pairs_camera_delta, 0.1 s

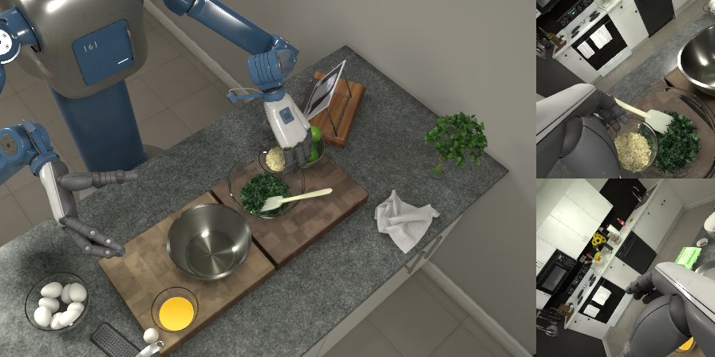R -310 69 1055, 98 17 13, -11 93 -34, 136, tips 21 -15 175, 30 148 177, 6 149 178, -18 150 173, -40 147 146. L 27 -68 1451, -10 50 86, -60 -72 34, 90, tips 22 -11 177, 30 -125 178, 6 -120 178, -18 -116 173, -39 -119 155. Camera 1390, 5 -55 -83

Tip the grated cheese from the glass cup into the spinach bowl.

R: position x=+0 y=+0 z=+0 rotation rx=-0.1 ry=+0.0 rz=+0.0 | L: position x=+1 y=+0 z=-1 rotation rx=+0.6 ry=+2.0 rz=+0.5 grip=-15 thumb thumb_x=+1 thumb_y=-18 thumb_z=-1 index index_x=+0 index_y=+13 index_z=+0 middle middle_x=+0 middle_y=+7 middle_z=-1 ring ring_x=+0 ring_y=+0 ring_z=+0
